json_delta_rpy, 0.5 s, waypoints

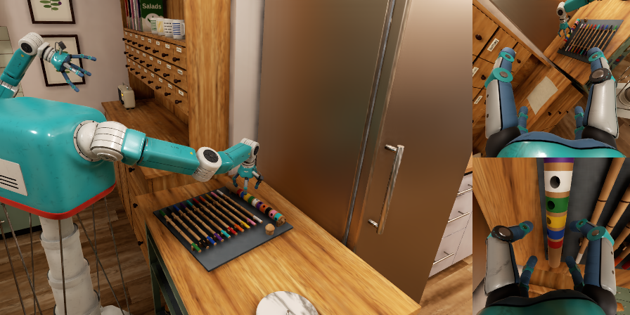R 580 -500 910, 21 10 -97, -30 95 3, 75, tips 0 -44 123, 44 0 124, 0 44 123, -44 0 124. L 360 146 1385, 43 -72 -55, -80 -59 14, 126, tips 0 73 123, 73 0 123, 0 -73 123, -73 0 123. Base. Camera -630 -966 1628, 84 36 -41, 40 -91 2

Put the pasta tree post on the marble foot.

{"right": {"position": {"x": -2.7, "y": 2.5, "z": -46.9}, "rotation": {"roll": -1.1, "pitch": 0.4, "yaw": -0.4}, "thumb": {"thumb_x": 0.0, "thumb_y": -0.2, "thumb_z": 0.0}, "index": {"index_x": -0.5, "index_y": 0.0, "index_z": -0.4}, "middle": {"middle_x": 0.0, "middle_y": -0.4, "middle_z": -0.1}, "ring": {"ring_x": 0.5, "ring_y": 0.0, "ring_z": -0.4}}, "base": {"forward": 0.3, "left": 0.0, "turn_left": 0.0}}
